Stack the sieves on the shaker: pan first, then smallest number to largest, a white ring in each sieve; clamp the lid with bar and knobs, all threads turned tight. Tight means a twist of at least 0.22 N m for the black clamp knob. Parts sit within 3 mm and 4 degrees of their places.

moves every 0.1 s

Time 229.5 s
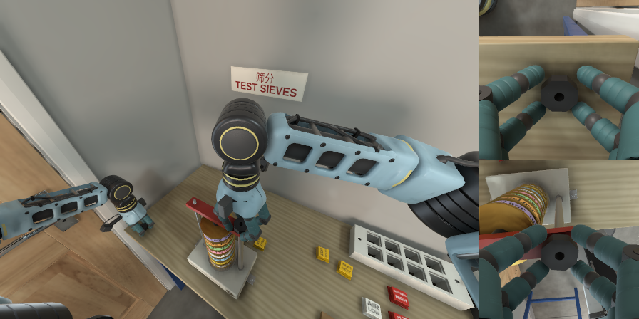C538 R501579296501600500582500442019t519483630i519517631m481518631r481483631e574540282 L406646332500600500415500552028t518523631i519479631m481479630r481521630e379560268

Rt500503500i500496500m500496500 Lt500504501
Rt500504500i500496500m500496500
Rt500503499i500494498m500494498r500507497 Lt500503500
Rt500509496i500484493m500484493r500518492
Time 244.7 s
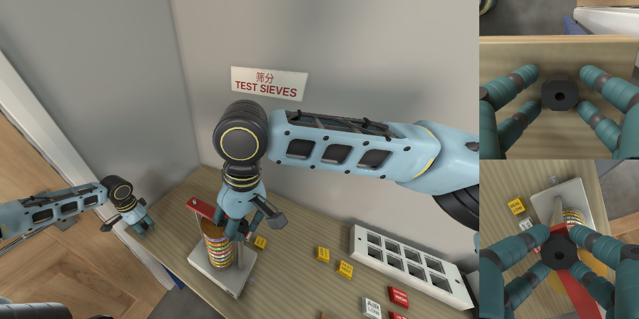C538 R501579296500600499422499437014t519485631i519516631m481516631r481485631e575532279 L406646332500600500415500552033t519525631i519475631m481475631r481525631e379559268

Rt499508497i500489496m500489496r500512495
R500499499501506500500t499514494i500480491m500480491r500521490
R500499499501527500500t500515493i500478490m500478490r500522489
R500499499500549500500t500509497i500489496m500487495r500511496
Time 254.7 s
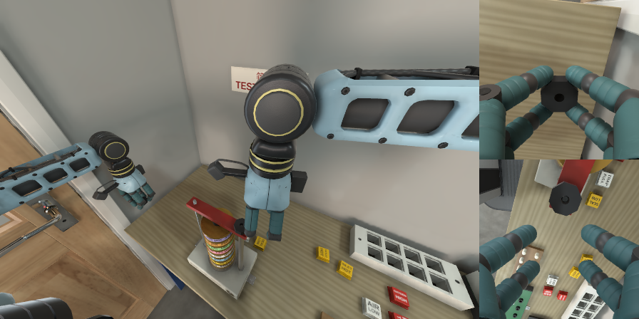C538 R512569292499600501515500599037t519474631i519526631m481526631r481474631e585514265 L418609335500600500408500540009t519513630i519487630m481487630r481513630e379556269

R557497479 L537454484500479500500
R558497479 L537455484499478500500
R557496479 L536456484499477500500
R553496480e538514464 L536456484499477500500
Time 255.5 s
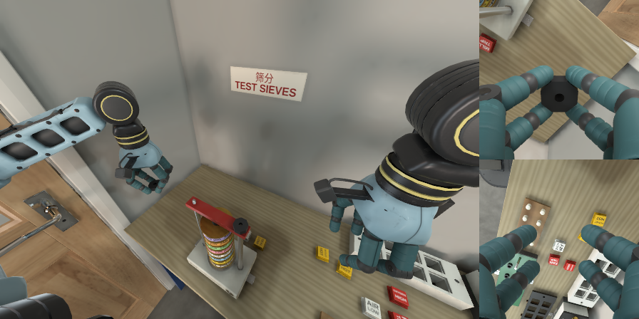C538 R547566280499600500514500599037t519474631i519526631m481526631r481474631e613523242 L444578325500600501401500486009t519513630i519487630m481487630r481513630e385546282

R509499496 L548470479499478500500e523471524
L548478479499480500500e525472523
L547487479500482499500e525476521
L542498482500485499500e522482518
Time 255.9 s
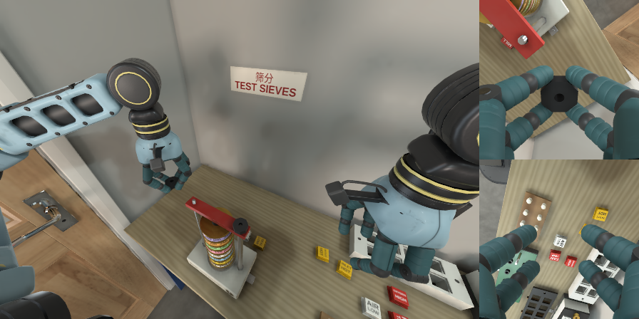C538 R549566279500600500515500599037t519474631i519526631m481526631r481474631e614523241 L461569318499600500408499462009t519513630i519487630m481487630r481513630e394536290

L535507484500489499500e519488515
L524514489499493499500e512496510
L514517493e506501506
L506513496
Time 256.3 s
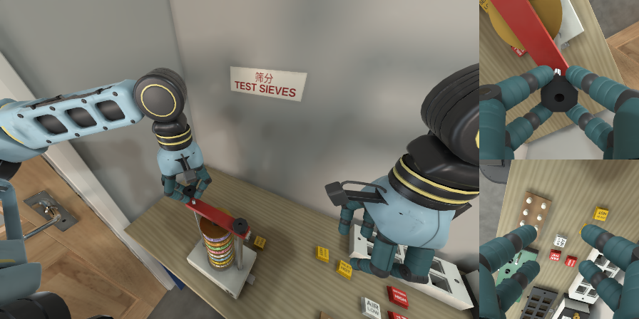C538 R549566279500600500515500599037t519474631i519526631m481526631r481474631e614523241 L470573314499600500412499452009t519513630i519487630m481487630r481513630e398534294

L502507498
hold
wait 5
L499500499
hold
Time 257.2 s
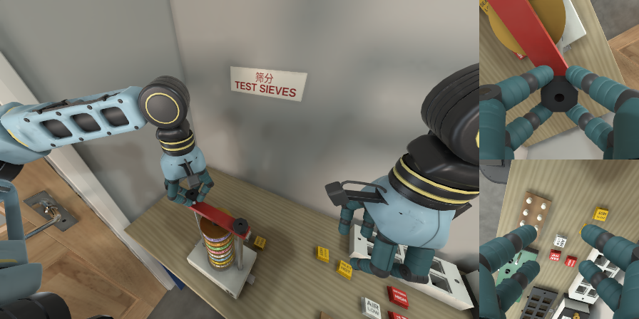C538 R549566279500600500515500599037t519474631i519526631m481526631r481474631e614523241 L471575313500600499412500452009t519513630i519487630m481487630r481513630e399534294

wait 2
L500502498
L500505498
L500507498
L500507499
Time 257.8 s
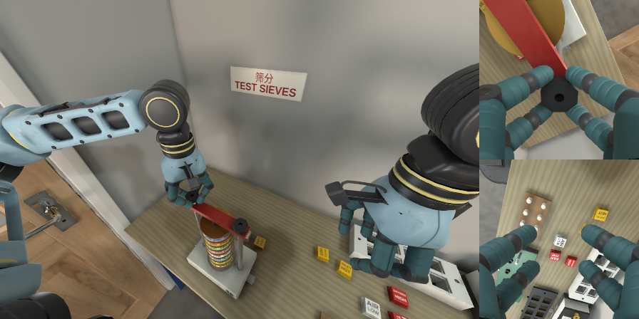C538 R549566279500600500515500599037t519474631i519526631m481526631r481474631e614523241 L471577313500600500412500452009t519513630i519487630m481487630r481513630e398535294

L500507499
L500506499
hold
hold
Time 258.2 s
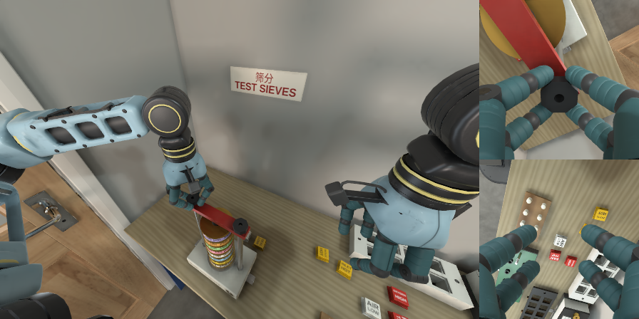C538 R549566279500600500515500599037t519474631i519526631m481526631r481474631e614523241 L471579313500600499412500452009t519513630i519488630m481487630r481513630e398536294

hold
L500501499500523500500t500495498i500509497m500509497r500491497
L500501499500546500500t500490496i500515494m500515494r500485494
L500501499500563500500t500490496i500517493m500516493r500483493e500504502
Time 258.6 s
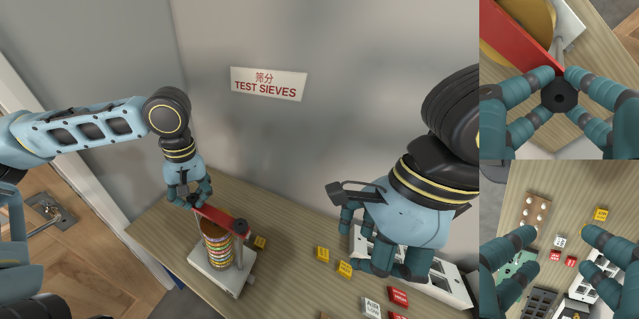C538 R549566279500600500515500599037t519474631i519526631m481526631r481474631e614523241 L471579313500600500401500483006t519511630i519489630m481489629r481512630e398537295

L500500499500567500500
L500500498500567500500t500492496i500514493m500513494r500485493
L500500499500567500500t500493497i500513494m500512495r500487494
L500500499500567500500t499494498i500512495m500511496r500488495e500504502
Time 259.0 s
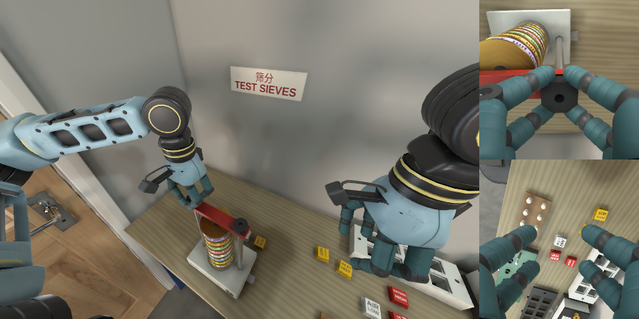C538 R549566279500600500515500599037t519474631i519526631m481526631r481474631e614523241 L471579313500600500421500562006t519511629i519489630m481489629r481512630e398538295

L500500499500567500500i500511495
L500501499500567500500
L500501499500567500500m500510495r500489495e501503502
L500501499500567500500t500494498i500510496m500509496r500489496
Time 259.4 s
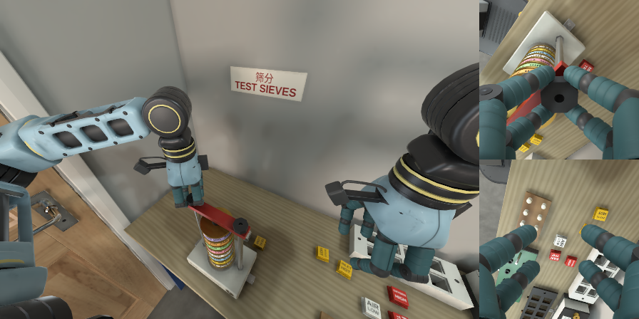C538 R549566279500600500515500599037t519474631i519526631m481526631r481474631e614523241 L471579313500600500493500600006t519511630i519489630m481489630r481512630e398540296

L500501499500567500500t500495498r500490496
L500501499500567500500i500509496
L500501499500566500500m500508497e501504502
L500501498500566500500
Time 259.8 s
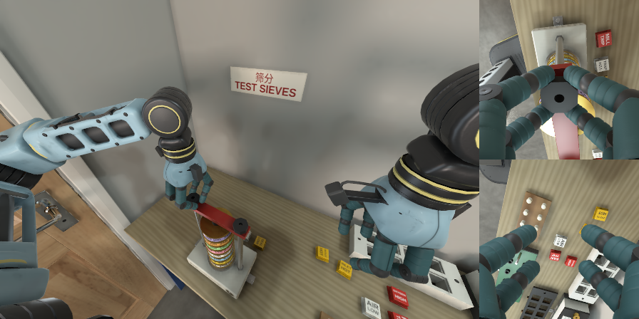C538 R549566279500600500515500599037t519474631i519526631m481526631r481474631e614523241 L471579313500600500568500573007t519511630i519488630m481489630r481512630e399542297

L500501498500563500500
L500501498500544500500
L500500498500522500500
hold
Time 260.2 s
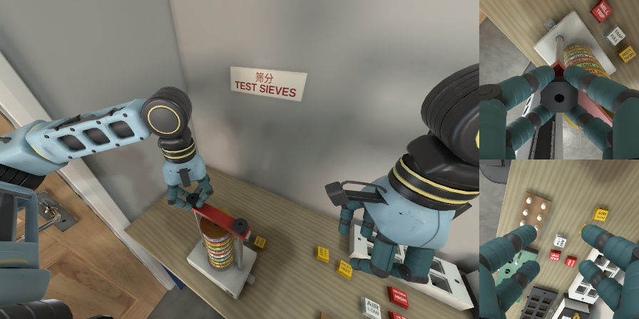C538 R549566279500600500515500599037t519474631i519526631m481526631r481474631e614523241 L471579313500600500595500532007t519511630i519488630m481489630r481512630e399543297

Li500510496m500509496
hold
Lt500496499i500508497m500507497r500492497
L500499498500496500500t500499499i500503499m500502499r500497499
L500497498500489500500t500501500i500499500m500499500r500501500
L500497499500471500500t500503500i500497500m500497500r500503500e499494498
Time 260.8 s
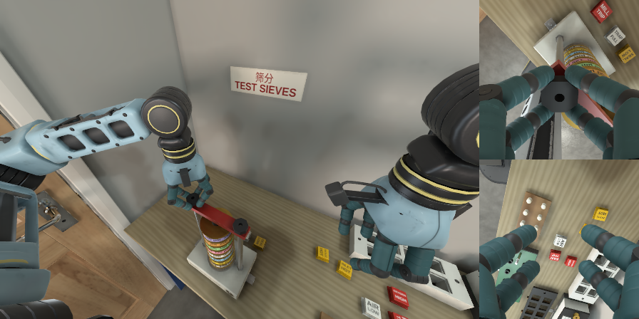C538 R549566279500600500515500599037t519474631i519526631m481526631r481474631e614523240 L471579313500600500593500536009t519513630i519488630m481487630r481513630e399543297

L500497499501453500500t500504500i500495500m500495500r500505500
L500498498501441500500t500507500i500492500m500493500r500507500
L500499498500438500500t499507501i500493501m500493501r500507501
L500500499500437500500m500496501r500504501
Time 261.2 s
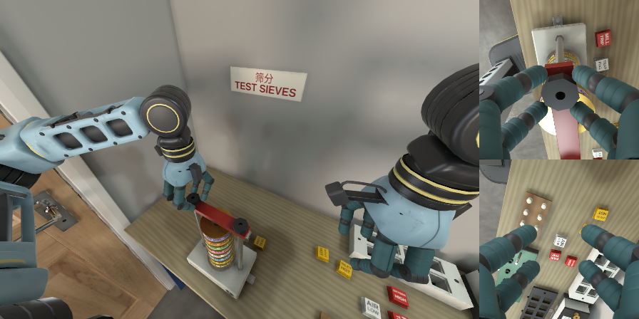C538 R549566279500600500515500599037t519474631i519526631m481526631r481474631e614523241 L471578313500600500553500585022t519520630i519481630m481481630r481519630e399541297

L500500500500437500500t500502501e500494498
L500500499500437500500
L500499499500437500500
L500499498500437500500
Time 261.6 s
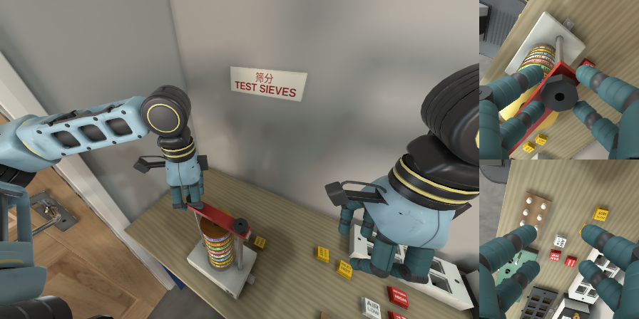C538 R549566279500600500515500599037t519474631i519526631m481526631r481474631e614523241 L471578313500600500477500597026t519522631i519479631m481479631r481521631e398540296

L500499499500437500500e500494498
L500500499500437500500
L500500499500437500500
L500500499500437500500
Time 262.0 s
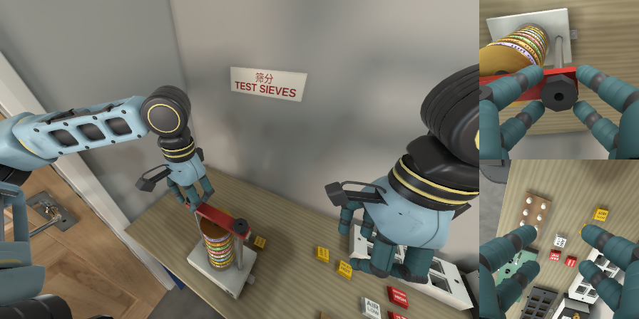C538 R549566279500600500515500599037t519474631i519526631m481526631r481474631e614523241 L471579313500600500415500553026t519522631i519479631m481479631r481521631e398538295

L500499499500437500500e499494497
L500499499500437500500
L500499499500437500500
L500499499500437500500
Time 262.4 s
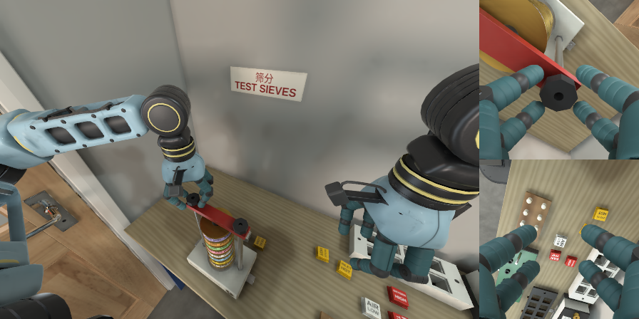C538 R549566279500600500515500599037t519474631i519526631m481526631r481474631e614523241 L471578313500600500403500478026t519522631i519479631m481479631r481521631e398536294

L500500499500437500500e500494497
L500500499500437500500
L500499499500437500500
L500499498500437500500
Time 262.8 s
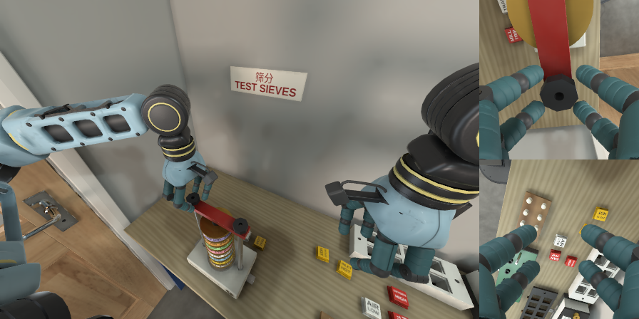C538 R549566279500600500515500599037t519474631i519526631m481526631r481474631e614523241 L471578313500600500447500415026t519522631i519479631m481479631r481521631e398534293

L500500498500437500500e500494497
L500500499501437500500
L500499499501437500500
L500499499500437500500
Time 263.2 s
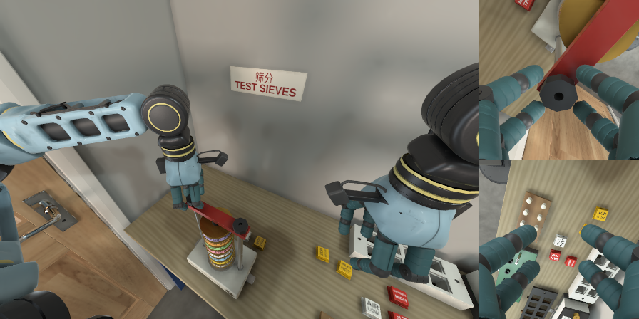C538 R549566279500600500515500599037t519474631i519526631m481526631r481474631e614523241 L471578313500600500522500403026t519522631i519479631m481479631r481521631e398532292

L499499499500437500500e501493497
L499500499500437500500
L500500498500437500500
L500500498500437500500
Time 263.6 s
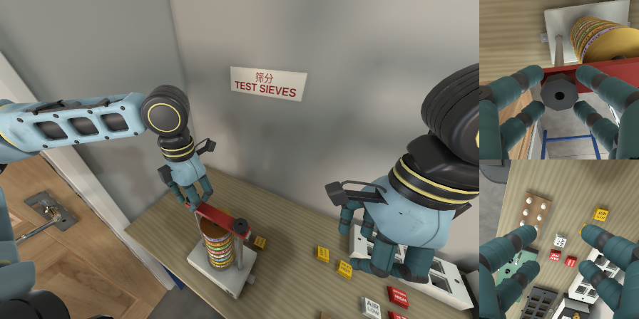C538 R549566279500600500515500599037t519474631i519526631m481526631r481474631e614523241 L471578313500600500585500447026t519522631i519479631m481479631r481521631e398531291

L500499499500441500500e502492497
L500499499500459501500
hold
L500500499501494500500
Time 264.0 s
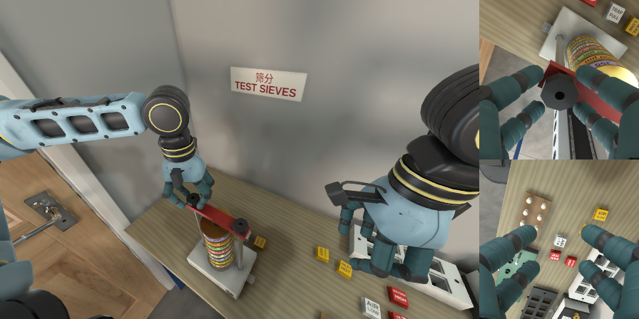C538 R549566279500600500515500599037t519474631i519526631m481526631r481474631e614523241 L471578313500600500600500499026t519522631i519479631m481479631r481521631e398528290

hold
hold
Lt500494500i500505500m500505500r500495500
hold
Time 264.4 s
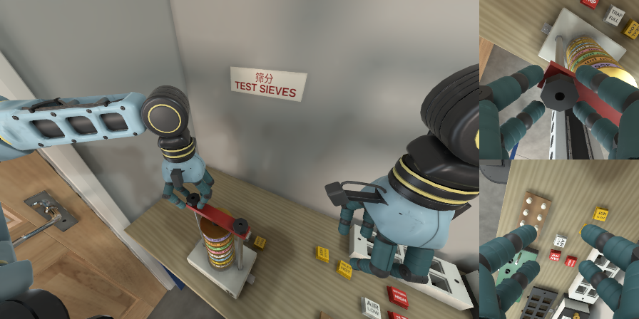C538 R549566279500600500515500599037t519474631i519526631m481526631r481474631e614523241 L471579313500600500600500500025t519521631i519480631m481480631r481521631e398529290

Lt500494500i500505500r500495500
Lt500496500i500505500m500505500r500495500
Lt500496499i500505499m500505499r500495499
Lt500491496i500513495m500513495r500486495
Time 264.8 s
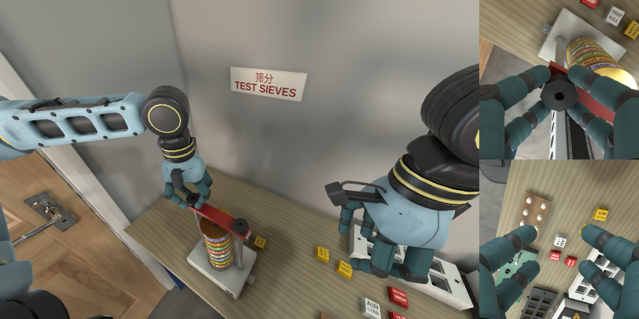C538 R549566279500600500515500599037t519474631i519526631m481526631r481474631e614523241 L471579313500600500600500500013t519514631i519485631m481485631r481515631e398529290

L500499498500504500500t500490496i500514494m500514494r500486494
L500499498500523500500i500512495m500512495
L500499499500545500500i500510496m500509497r500490496
L500499499500560500500t499495499i500508497m500507498r500492497
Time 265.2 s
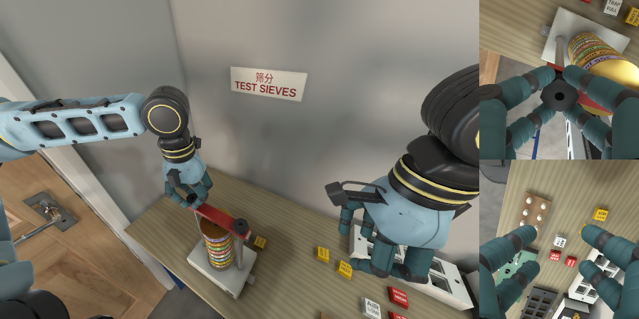C538 R549566279500600500515500599037t519474631i519526631m481526631r481474631e614523241 L471579313500600500597500475005t520510630i519489630m481490629r481511630e398530291

L500499499500566500500e501505503
L500499499500567500500
L500499498500567500500t499497499i500507498m500506498r500494498
L500499498500567500500t499498499i500505499m500504499r500496499
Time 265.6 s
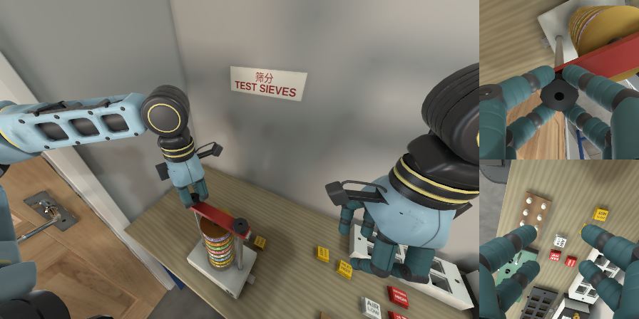C538 R549566279500600500515500599037t519474631i519526631m481526631r481474631e614523241 L471578313500600500548500412006t519510630i519488630m481489630r481511630e398532292

L500499498500567500500t499500499i500504499m500502499r500497499e501504503
L500499499500567500500t499500500i500503500r500498500
L500499498500567500500t499500500i500502500m500501500r500499500
L500500498500567500500m500501500
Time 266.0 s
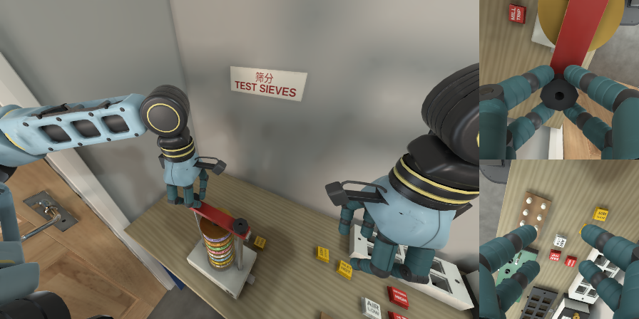C538 R549566279500600500515500599037t519474631i519526631m481526631r481474631e614523241 L471578313500600500468500405008t519512631i519488631m481488630r481512631e398534293

L500500498500568500500i500501499r500499500e501504503
L500500498500568500500t500501500m500501500r500500499
L500500498500567501500m500500499r500501500
L500500498500567501500i500501500m500499500
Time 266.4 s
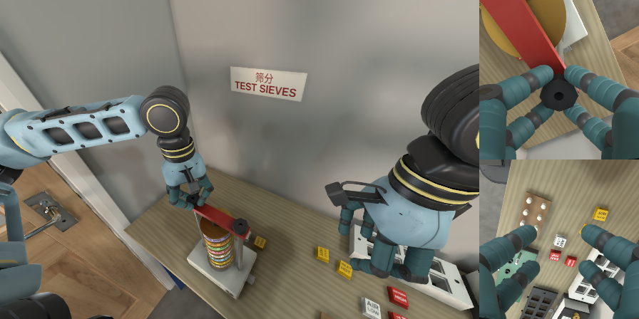C538 R549566279500600500515500599037t519474631i519526631m481526631r481474631e614523241 L471579313500600500408500461008t519512630i519487631m481488631r481512630e398536294

L500500498500567500500e502502502
L500499498500567500500t499499500i500503500m500502500r500498500
L500499498500567500500t499498500i500504499m500503499r500497499
L500500498500567500500
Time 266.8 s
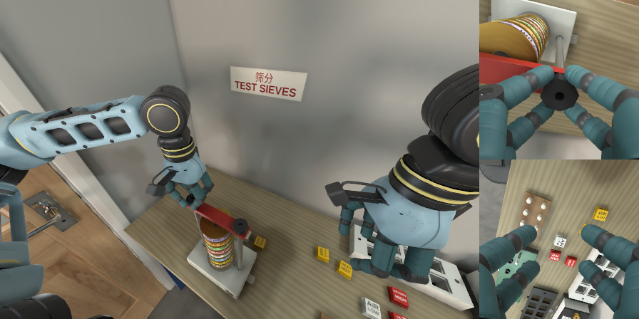C538 R549566279500600500515500599037t519474631i519526631m481526631r481474631e614523241 L471578313500600500409500542008t519512631i519488631m481488630r481512631e398537294

L499500499500567500500t500499500i500502499m500501500
L499500499500567500500i500501499r500499500e502505503
R499500499 L499500499500567500500
L500500498501568500500t499500500
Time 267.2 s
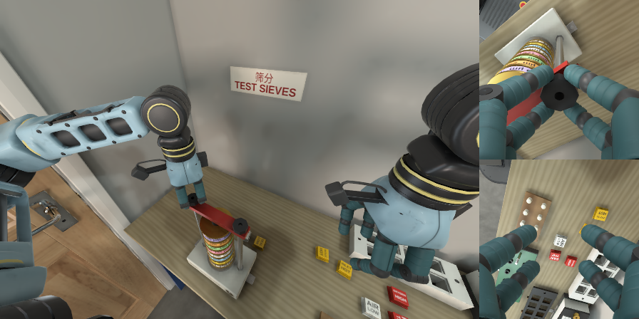C538 R549566279500600500515500599037t519474631i519526631m481526631r481474631e614523241 L471578313500600499470501595008t519512631i519488631m481488631r481512631e398540296

L500500499501568500500i500501500m500499500r500499500e501503502
L499500499500567500500
L500500499500567500500t499500500
L500500499500567500500e501504502
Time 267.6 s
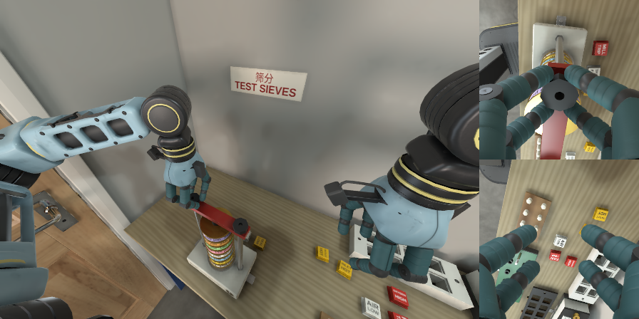C538 R549566279500600500515500599037t519474631i519526631m481526631r481474631e614523241 L471579313500600500550500586008t519512631i519487631m481488631r481512631e399541297

L500500499500563500500r500500499
L500500498500544500500t500501500
L500500498500522500500
hold
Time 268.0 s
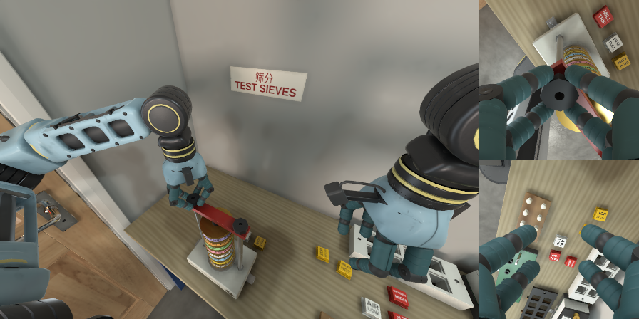C538 R549566279500600500515500599037t519474631i519526631m481526631r481474631e614523241 L471579313500600500590500544008t519512631i519488631m481488630r481512630e399542297

hold
Li500500499
Li500500499r500500501
L500499499500496500500t499502500i500498500m500498500r500502500
L500499499500489500500t499506501i500494501m500494501r500506501
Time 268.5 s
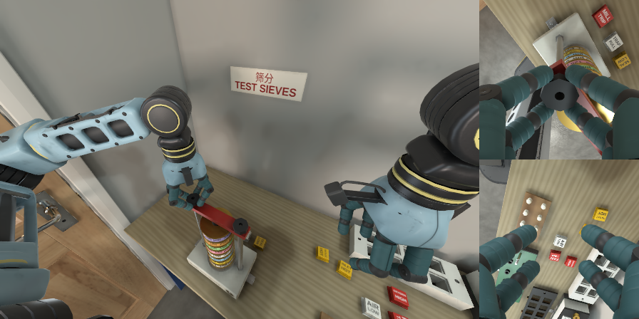C538 R549566279500600500515500599037t519474631i519526631m481526631r481474631e614523241 L471579313500600500589500545010t519513631i519487630m481487630r481513631e399542297

L500499499500470500500t499508501i500492501m500491501r500508501
L500500499500451500500t500508500i500492500r500508500e500494498
L500500499501439500500r500506500
L500500499501435500500t500502500r500503500
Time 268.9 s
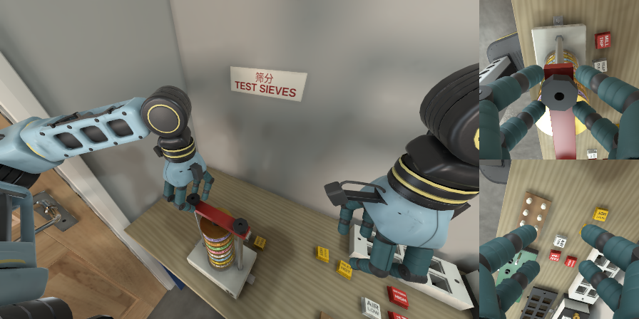C538 R549566279500600500515500599037t519474631i519526631m481526631r481474631e614523241 L471579313500600500549500587026t519522631i519479631m481479631r481521631e398541296

L500499499500434500500i500499500r500501500
L500499499500434500500e501495499
L500499499500434500500
L500500499500434500500
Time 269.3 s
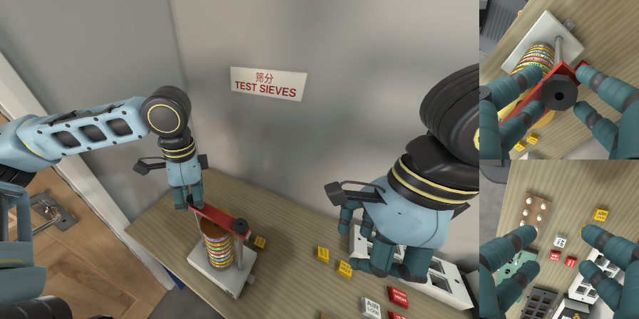C538 R549566279500600500515500599037t519474631i519526631m481526631r481474631e614523241 L471579313500600500469500595027t519522631i519478631m481479631r481522631e398540296

L500500499500434500500e500495498
L500500499500434500500
L500499499500434500500
L500499498500434500500e500494498
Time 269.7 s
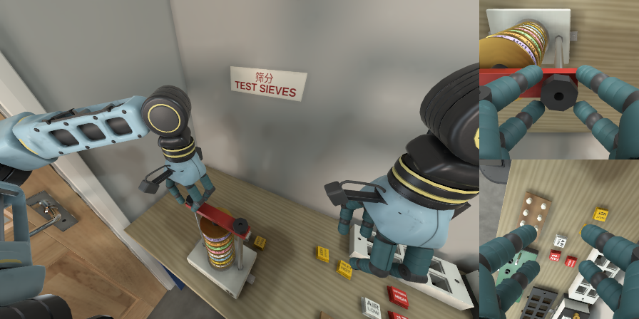C538 R549566279500600500515500599037t519474631i519526631m481526631r481474631e614523241 L471579313500600500409500542027t519522631i519478631m481479631r481522631e398538295

L500499498500434500500
L500499499500434500500
L500500499500434500500e500494497
L500500499500434500500
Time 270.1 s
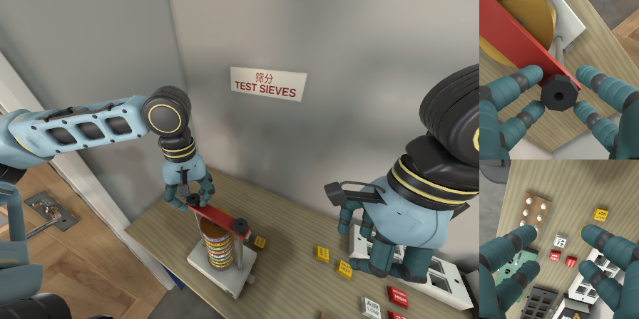C538 R549566279500600500515500599037t519474631i519526631m481526631r481474631e614523241 L471579313500600500407500462027t519522631i519478631m481479631r481522631e398536294

L500500499500434500500
L500499499500434500500
L499499499501434500500e499494497
L500499499501434500500
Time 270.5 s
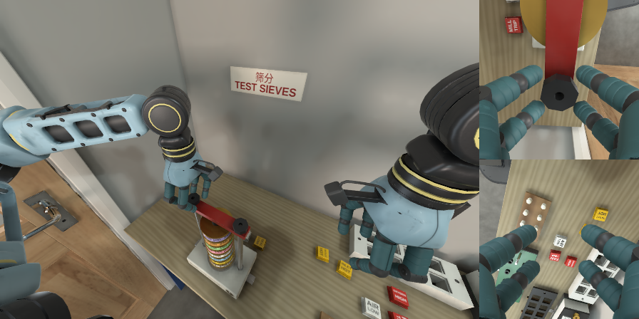C538 R549566279500600500515500599037t519474631i519526631m481526631r481474631e614523241 L471579313500600500464500407027t519522631i519478631m481479631r481522631e398534293

L500500498500434500500
L500500498500434500500e500494497
L500500499500433500500
L500499499501433500500
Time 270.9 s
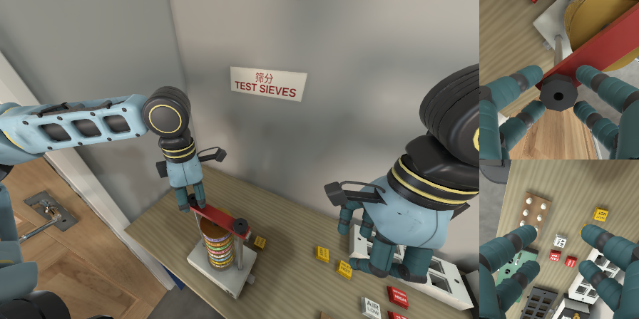C538 R549566279500600500515500599037t519474631i519526631m481526631r481474631e614523241 L471579313500600500545500411027t519522631i519478631m481479631r481522631e398532292

L500499499501434500500e500493496
L500499499500434500500
L500499499500434500500
L500499499500438500500
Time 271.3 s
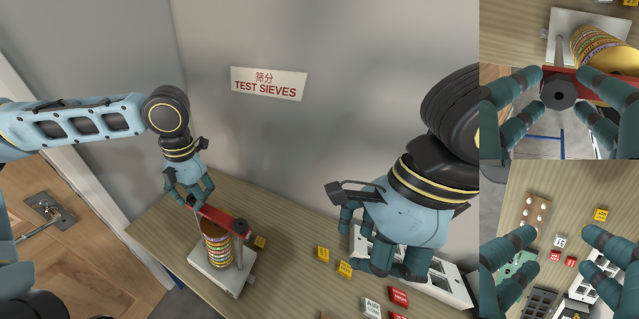C538 R549566279500600500515500599037t519474631i519526631m481526631r481474631e614523241 L471578313500600500596500472027t519522631i519478631m481479631r481522631e398530291

L500500499501457500500
L500500499501478500500
hold
L500499498500499500500
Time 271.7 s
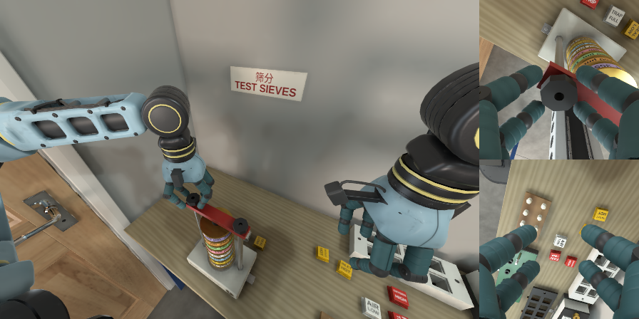C538 R549566279500600500515500599037t519474631i519526631m481526631r481474631e614523241 L471578313500600500600500500027t519522631i519478631m481479631r481522631e398529291

hold
Lt500494499i500504500m500506499r500495500
hold
Lt500494500i500504500m500506500r500495500
Lt500496500i500504500m500505500r500495500
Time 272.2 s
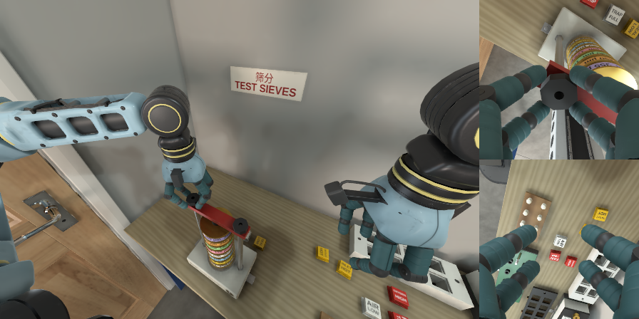C538 R549566279500600500515500599037t519474631i519526631m481526631r481474631e614523241 L471578313500600500600500500017t519516631i519482631m481484631r481517631e398529291

Li500504500r500496500
Lt500499500i500501500m500501500r500499500
Lt500495498i500506498m500507497r500494497
Lt500492497i500511496m500511495r500489495
L500500499500504500500t500496499i500506498m500506498r500494498e501497499
L500499499500523500500t500496499i500506498m500506498r500494498e501498500
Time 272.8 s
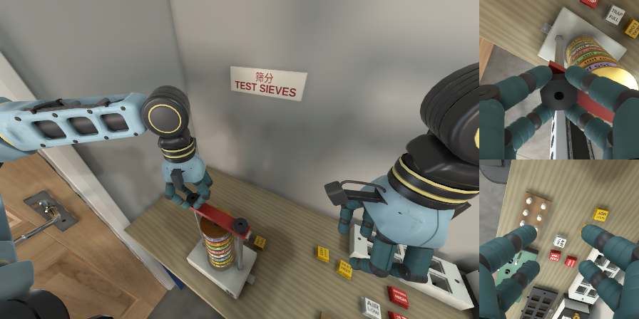C538 R549566279500600500515500599037t519474631i519526631m481526631r481474631e614523241 L471579313500600500600500499010t519512630i519486630m481489630r481512630e398529291

L500499499500545500500t500495498i500508497m500507497r500493497
L500499499500560500500r500492497
L500499499500566500500i500509497m500508497r500491497
L500499499500567500500t500494498i500510496m500509497e499506503
